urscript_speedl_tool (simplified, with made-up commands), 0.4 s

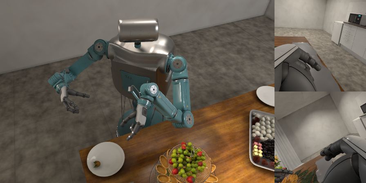R -266 776 711, 93 23 -28, -23 -22 -95, 96, tips 15 -12 123, 21 106 124, 4 106 125. L -51 820 576, -70 63 -34, -36 11 93, 51, tips 15 -1 124, 16 -91 126, 6 -43 74. Camera 1077, 0 70 71, 100 0 0

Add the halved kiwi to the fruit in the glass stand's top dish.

right: speedl(in_tool([0.000, 0.000, 0.000, 0.00, 0.00, 0.00]), a=5)
right: rq_move(0)
right: set_thumb([0.000, 0.000, 0.000])
right: set_index([0.000, 0.000, 0.000])
right: set_middle([0.000, 0.000, 0.000])
left: speedl(in_tool([-0.030, 0.047, 0.221, -0.17, -0.44, 0.11]), a=5)
left: rq_move(148)
left: set_thumb([0.000, -0.012, 0.000])
left: set_index([0.000, 0.013, 0.000])
left: set_middle([0.000, 0.000, 0.002])
